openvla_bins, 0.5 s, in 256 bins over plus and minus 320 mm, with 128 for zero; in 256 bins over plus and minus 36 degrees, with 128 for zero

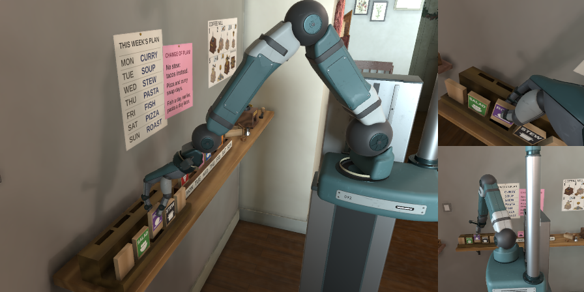R -169 169 881, -13 99 5, -94 -14 32, 8, tips 15 34 125, 21 57 126, 4 58 125. Base. Camera 607, 0 -92 -39

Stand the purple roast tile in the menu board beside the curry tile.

114 101 115 128 128 128 0 128 128 128 128 128 128 128 128 128 128 128 128
